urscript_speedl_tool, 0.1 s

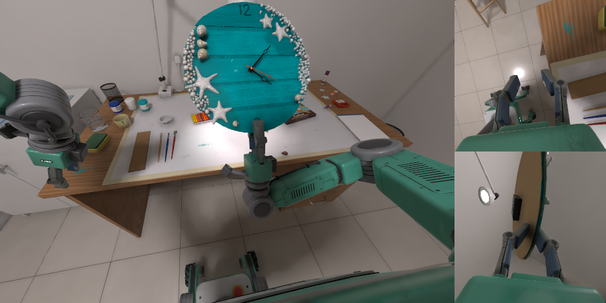R 68 219 284, -8 -88 46, 16 -47 -87, 6. L -421 339 221, -45 89 -6, -14 0 99, 42. Base. Head -10 48. Camera 497, 0 74 67, 100 0 0

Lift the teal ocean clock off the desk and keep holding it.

speedl(in_tool([0.005, 0.000, 0.001, 0.00, 0.00, 0.00]), a=5) # right
rq_move(255) # right
speedl(in_tool([0.002, 0.000, 0.002, 0.00, 0.00, 0.00]), a=5) # left
rq_move(163) # left
set_base([0.000, 0.000, 0.00])
set_head([0.00, 0.00])
